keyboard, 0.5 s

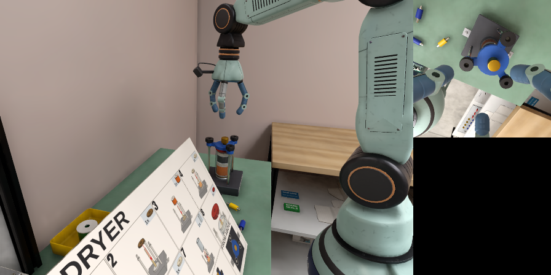R 63 173 715, 0 100 0, 30 0 95, 69, tips 0 -42 147, 37 21 147, -37 21 147. Base. Camera 448, 1 35 94, 100 -3 0

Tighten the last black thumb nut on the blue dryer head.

> d25 r31 s21
